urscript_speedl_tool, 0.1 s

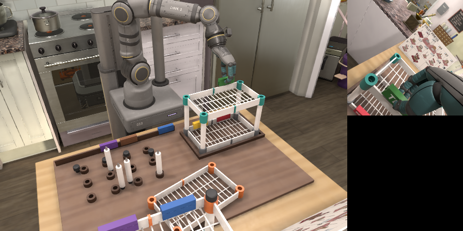R 169 462 875, 0 100 0, 42 0 -91, 7, tips 13 28 105, 20 48 105, 5 48 105. Base. Camera 663, -2 57 82, 100 3 0

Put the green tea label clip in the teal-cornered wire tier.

speedl(in_tool([0.008, -0.005, 0.021, -0.14, -0.03, 0.00]), a=5)
rq_move(255)
set_thumb([0.000, 0.000, 0.000])
set_index([0.000, 0.000, 0.000])
set_middle([0.000, 0.000, 0.000])
set_base([0.000, 0.000, 0.00])
